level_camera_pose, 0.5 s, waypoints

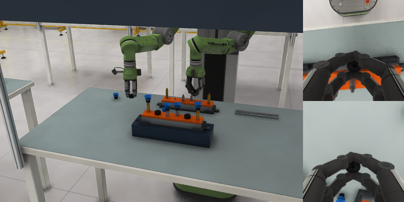R -120 640 1461, -1 100 0, 3 0 100, 0, tips 20 -3 145, 18 3 144, -18 2 144, -18 -4 145. L 206 659 1508, 0 100 0, 90 0 -44, 0, tips 20 3 145, 18 -2 144, -18 -2 145, -18 4 146. Base. Camera 726, -1 42 91, 100 3 0
R470660615499600500503500600000t500500500i500500500m500500500r500500500 L551665627500600500590500456000t500500500i500500500m500500500r500500500 B500500500

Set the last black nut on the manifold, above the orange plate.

R503647619500600500494500600000t498528480i500463470m500463470r500538469 L554649617500600500550500413000t498472481i500538470m500539468r500458467
